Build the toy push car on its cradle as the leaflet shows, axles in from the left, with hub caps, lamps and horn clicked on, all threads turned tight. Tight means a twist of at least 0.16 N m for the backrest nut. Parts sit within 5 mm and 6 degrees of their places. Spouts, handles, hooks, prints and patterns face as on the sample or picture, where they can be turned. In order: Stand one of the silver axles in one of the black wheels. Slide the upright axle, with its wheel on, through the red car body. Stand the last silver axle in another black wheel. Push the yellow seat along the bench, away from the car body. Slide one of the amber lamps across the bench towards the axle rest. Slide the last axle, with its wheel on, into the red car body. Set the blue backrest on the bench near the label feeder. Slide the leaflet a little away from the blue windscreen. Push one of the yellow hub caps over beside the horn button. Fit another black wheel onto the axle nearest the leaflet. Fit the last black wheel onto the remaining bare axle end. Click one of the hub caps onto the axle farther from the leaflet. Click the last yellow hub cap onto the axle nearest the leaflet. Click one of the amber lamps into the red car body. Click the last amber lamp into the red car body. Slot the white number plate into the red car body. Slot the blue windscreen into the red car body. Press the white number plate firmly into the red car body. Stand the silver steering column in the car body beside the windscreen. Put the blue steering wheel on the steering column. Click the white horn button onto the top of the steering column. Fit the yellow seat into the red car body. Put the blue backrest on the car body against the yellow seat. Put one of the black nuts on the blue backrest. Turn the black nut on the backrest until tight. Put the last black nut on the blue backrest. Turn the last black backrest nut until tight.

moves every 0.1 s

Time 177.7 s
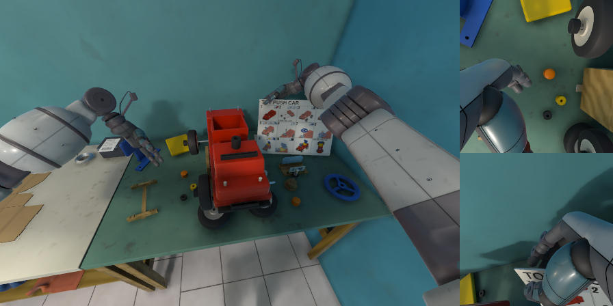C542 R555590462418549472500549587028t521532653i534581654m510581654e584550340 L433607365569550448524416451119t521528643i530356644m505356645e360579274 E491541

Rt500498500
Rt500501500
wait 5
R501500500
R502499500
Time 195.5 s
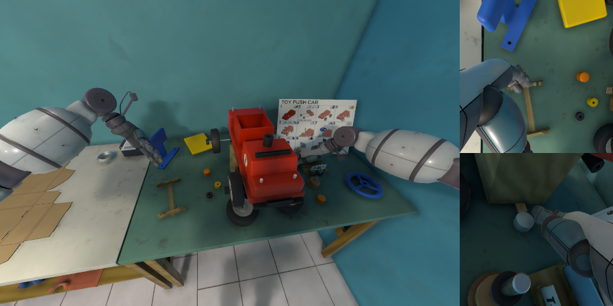C542 R602648385512599492421515559033t573628592i538677620m507685630e664567276 L433607365569550448524416451119t521528643i530356644m505356645e360579274 E491541

R497472510
R496465518m499504497
R495461524m499505494
R496462527m499505495
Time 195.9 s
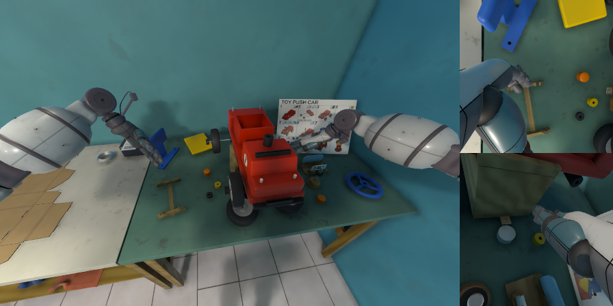C542 R601633393513599490420516558034t573628592i538677620m507688628e661566281 L433607365569550448524416451119t521528643i530356644m505356645e360579274 E491541

R495461528e487494523
R496461527e487492523
R496463525e487493521
R497468522e487495520
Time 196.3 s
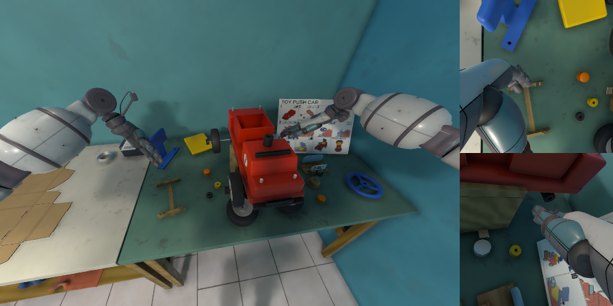C542 R599617404513599490420516558035t573628592i538677620m507690626e656564291 L433607365569550448524416451119t521528643i530356644m505356645e360579274 E491541

R497476517
R498486511
R499493505
hold
